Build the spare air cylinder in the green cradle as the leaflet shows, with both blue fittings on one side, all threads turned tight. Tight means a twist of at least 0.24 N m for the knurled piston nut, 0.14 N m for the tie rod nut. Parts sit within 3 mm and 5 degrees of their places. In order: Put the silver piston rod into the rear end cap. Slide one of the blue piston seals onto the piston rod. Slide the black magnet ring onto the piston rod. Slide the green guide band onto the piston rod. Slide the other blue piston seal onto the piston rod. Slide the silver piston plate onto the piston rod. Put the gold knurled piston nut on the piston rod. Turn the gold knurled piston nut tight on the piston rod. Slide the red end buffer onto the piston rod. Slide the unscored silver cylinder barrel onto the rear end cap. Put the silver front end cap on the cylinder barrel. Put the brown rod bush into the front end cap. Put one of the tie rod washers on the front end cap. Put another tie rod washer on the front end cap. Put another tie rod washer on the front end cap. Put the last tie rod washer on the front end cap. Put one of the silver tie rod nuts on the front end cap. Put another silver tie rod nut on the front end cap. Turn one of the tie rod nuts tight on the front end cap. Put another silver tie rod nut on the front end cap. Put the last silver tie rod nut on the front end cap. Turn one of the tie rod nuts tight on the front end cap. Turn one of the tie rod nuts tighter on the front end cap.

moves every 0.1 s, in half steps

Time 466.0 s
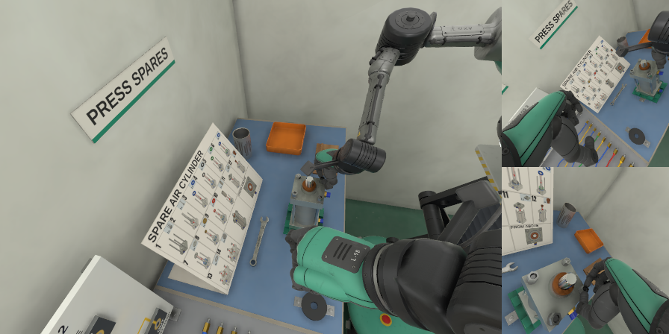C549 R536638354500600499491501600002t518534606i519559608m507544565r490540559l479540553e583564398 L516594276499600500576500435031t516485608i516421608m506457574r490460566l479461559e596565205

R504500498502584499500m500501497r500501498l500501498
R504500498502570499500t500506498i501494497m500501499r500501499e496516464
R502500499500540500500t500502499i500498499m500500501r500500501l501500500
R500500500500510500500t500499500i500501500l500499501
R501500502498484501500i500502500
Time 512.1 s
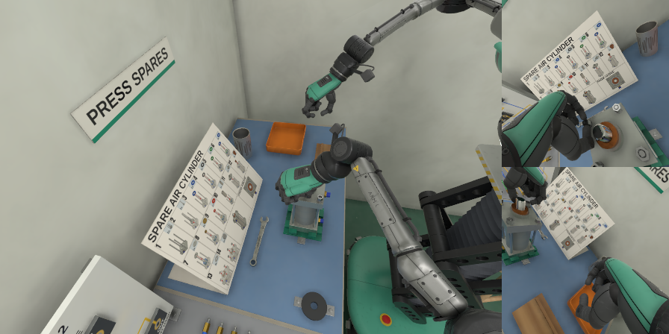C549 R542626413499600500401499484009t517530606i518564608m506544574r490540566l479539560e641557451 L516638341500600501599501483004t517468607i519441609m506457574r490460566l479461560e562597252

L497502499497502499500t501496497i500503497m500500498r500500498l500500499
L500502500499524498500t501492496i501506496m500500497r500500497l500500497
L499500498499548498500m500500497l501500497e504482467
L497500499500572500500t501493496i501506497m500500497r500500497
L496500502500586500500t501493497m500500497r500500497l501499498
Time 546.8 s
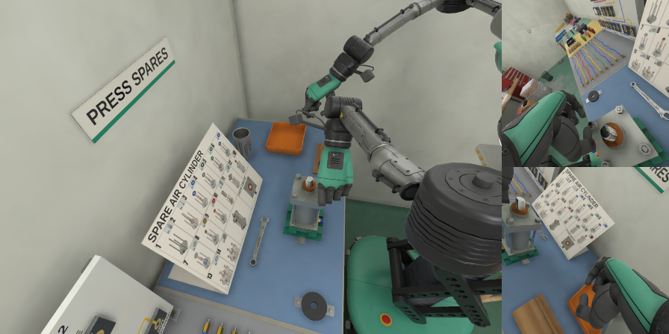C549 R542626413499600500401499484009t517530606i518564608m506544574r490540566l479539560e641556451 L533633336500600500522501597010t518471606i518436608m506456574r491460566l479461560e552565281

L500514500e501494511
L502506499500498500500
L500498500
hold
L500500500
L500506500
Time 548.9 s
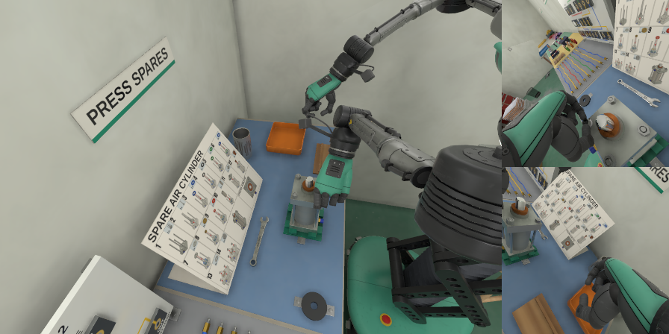C549 R542626413499600500401499484009t517530606i518564608m506544574r490540566l479539560e641557451 L533638336500600500553500585001t518465606i518442608m506456567r491460559l479461554e552558281

L497500499500590500500t501493496m500500497r500499498l500499498
L496500500500592500500m500500497
L496500502500590500500
L496498502501590502500m500499498r499499499l500499499
L496498502501590502500e513478427
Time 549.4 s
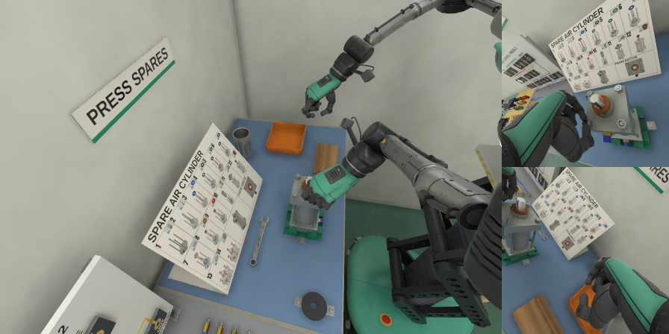C549 R542626413499600500401499484009t517530606i518564608m506544574r490540566l479539560e641557451 L532638336500600500599500515002t518466605i519442608m506455563r490459557l479460552e553551265

L497498504500590500500
L497498504500584500500r500499499l500499499
L499498503500570500500t500494498i501507496
L499498503500542500500t500498499i500502499
L499498503502510499500t500501500i500499500r500501501l500501501
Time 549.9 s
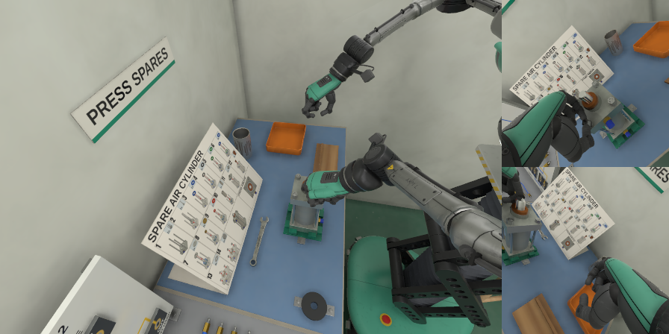C549 R542626413499600500401499484009t517530606i518564608m506544574r490540566l479539560e641556451 L532638336500600500590500457002t518466606i518442608m506455563r490458556l478458551e556549250

L501500502502484499500t500501500i500498500
L501500502500464500500t500502500i500498500
L502500499500440500500t500503500i500497500
L502500499499418498500e481512565
L502502499499408498500i500497500m500500501r500500501
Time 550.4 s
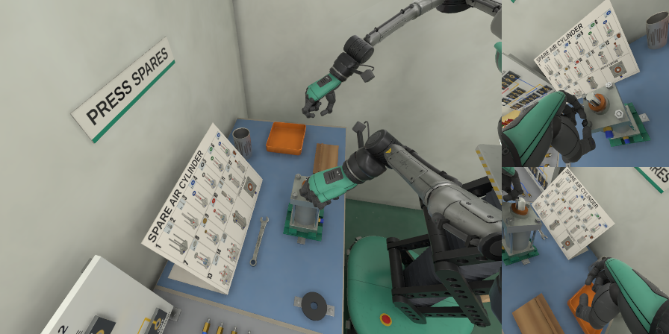C549 R542626413499600500401499484009t517530606i518564608m506544574r490540566l479539560e641556451 L532638336501600501600499507008t518470606i518438608m506455563r490459557l478459552e554552258

L504502500497408499500m500501505r500501503l501501504e485518577
L504500500497408499500m500500506r500501505l501501503
L504498500499408498500m500500506r500500505
L504500500499408498500m500500505r500501503l500500502e497530557
L504500500497408499500t500497500i500503499m500501505r500500504l500501505
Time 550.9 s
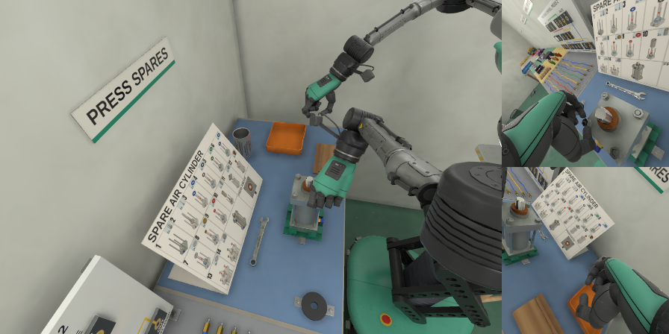C549 R542626413499600500401499484009t517530606i518564608m506544574r490540566l479539560e641556451 L533638336500600501559499581009t518470606i518436608m506456571r490460563l478461556e551559276

L503500501498416501500t500495500i500505499e503518550
L503502501500430500500i500505500e504504538
L501498502500460500500t500499500i500505500
L499498498500490500500t500500499i500501499
L499500498500516500500t501497498i501505497m500500498r500499498l501499498
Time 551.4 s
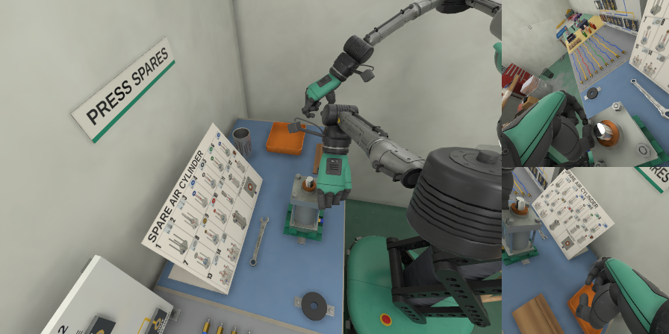C549 R542626413499600500401499484009t517530606i518564608m506544574r490540566l479539560e641557451 L533638336500600501523499597003t517467606i518441608m506456574r490460566l478461560e552561284

L499500498500536500500t501493496i502507495m500500497r500500497
L499498498500560500500m500500497r500500497l501499497e499474476
L497498499500580500500t501491497i502509496m500500497r500500497
L497498499500590500500i501509496m500500497r500500497l500500498
L497500499500592500500m500500497r500500497l500500498
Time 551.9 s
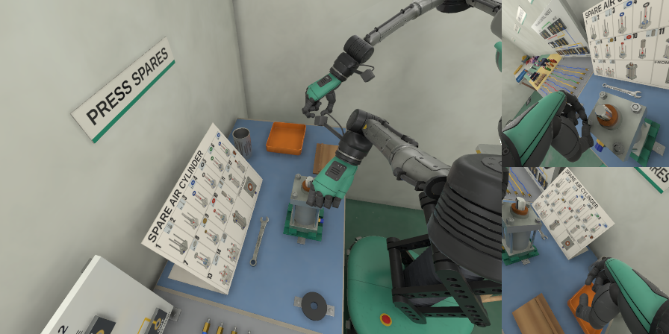C549 R542626413499600500401499484009t517530606i518564608m506544574r490540566l479539560e641556451 L533638336501600500579499562001t517465606i519442608m507456569r490460561l479460556e552555276

L496500500501590502500t502491496i501509495m500500497r500500497l500500498
L496500502501590502500m500500497r500500497l500499498
L496500502500590500500e513478431
L496500502500590500500m500500497r500499498l500499498
L497500504500584500500e518486437
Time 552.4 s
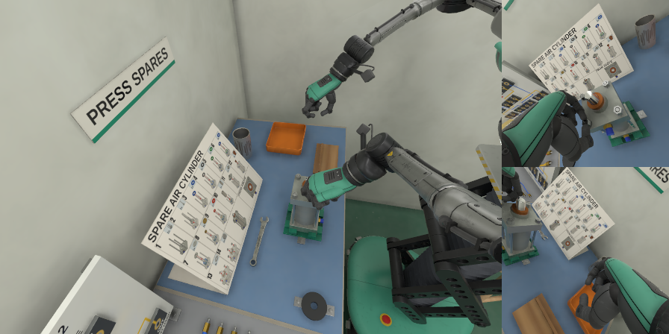C549 R542626413499600500401499484009t517530606i518564608m506544574r490540566l479539560e641556451 L532638336501600500598500481001t517465606i519442608m507456564r491459558l479459553e554550257

L497498504501570502500t502493497i501507496e517496445
L499498503501542502500t500498499i500502499m500500501l500500501
L499500503500510500500t500501500i500499500m500500502r500501501
L501500502500484500500i500498500
L501500502500464500500t500502500i500498500
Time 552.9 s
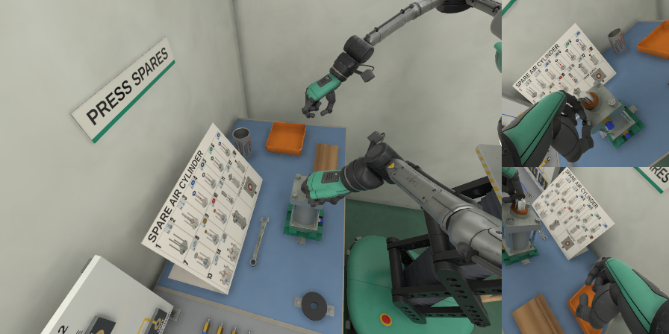C549 R542626413499600500401499484009t517530606i518564608m506544574r490540566l479539560e641556451 L532638336500600501594500465004t516467606i518440608m507456565r491460558l478459553e556550250

L502500499499438498500t500503501i500498500
L502500499501418497500t500503501i500498500
L502500499500410500500t501501500i500497500m500500501r500500501l500501501e482516572
L504500498498408501500m500500505r500500503l501502503
L504500500497406499500m500500506r500501503l501501504e489524572
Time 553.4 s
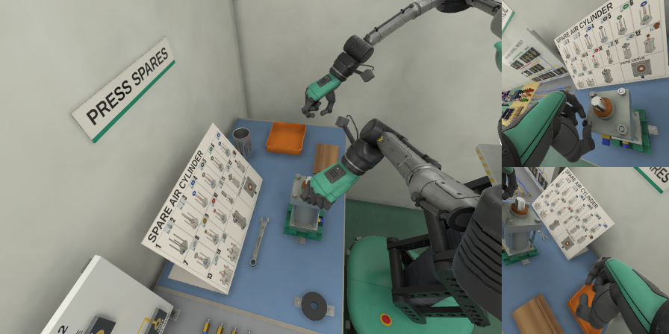C549 R542626413499600500401499484009t517530606i518564608m506544574r490540566l479539560e641556451 L532638336500600501592500540008t517469607i518437608m507456569r491460560l479461555e552554265

L505502502499406498500m500500506r500501503l500501504
L505500502499408498500i499500500m500500504l500500503e497530562
L503498501499410498500t501497500i500503500m500500503r499499504l500500502
L503500501499418498500t500495500i500505500e503518546
L503502501500430500500i501505500e504500540
